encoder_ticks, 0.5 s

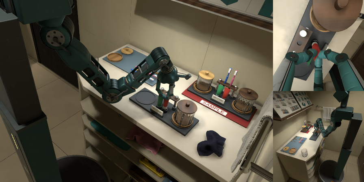R joints 37 29 111 19 -105 147, 457 -265 117, -3 -15 -99, -100 -7 4, 2, tips 0 -13 152, 6 3 150, -7 4 150. Torso joints 665. Base. Camera -263 -728 821, 57 52 -63, 72 -69 8
2469,2380,3314,2266,852,3716,2,0,-13,152,6,3,150,-7,4,150,665,0,0,2048

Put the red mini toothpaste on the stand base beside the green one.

2467,2366,3303,2260,875,3712,0,0,-1,147,-3,-2,144,2,-1,144,665,0,0,2048
